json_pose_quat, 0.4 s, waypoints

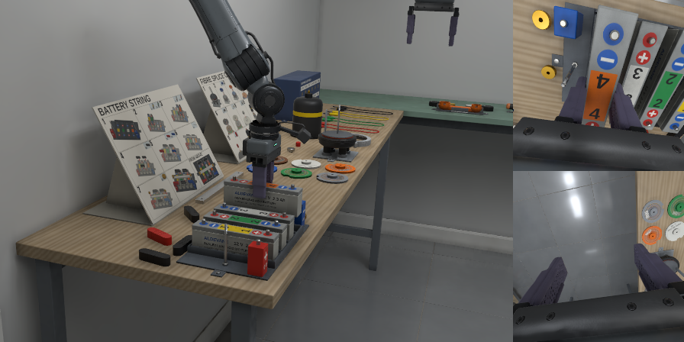R 320 18 423, 0 0 -100, 0 100 0, 94. L -112 316 99, 0 0 -100, -100 1 0, 34. Base. Camera -1301 -91 516, 90 32 -29, 34 -94 3
{"right": {"position": [0.320, 0.018, 0.423], "rotation": [0.000, 0.000, 1.000, -0.001], "gripper": 0.094}, "left": {"position": [-0.112, 0.316, 0.099], "rotation": [0.001, 0.705, -0.709, 0.001], "gripper": 0.034}, "base": [0.000, 0.000, 0.000]}

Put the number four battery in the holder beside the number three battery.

{"left": {"position": [-0.114, 0.317, 0.067], "rotation": [0.001, 0.708, -0.706, 0.001], "gripper": 0.024}}
